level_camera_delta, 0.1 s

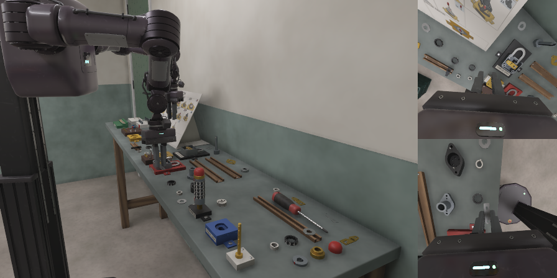R -173 338 950, 3 99 -13, -83 -5 -55, 12. L -175 240 1324, 0 100 0, 83 0 -55, 18. Base. Camera 411, 0 26 97, 100 1 0

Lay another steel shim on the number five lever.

R500496518494542498497 L500500500 B500500500
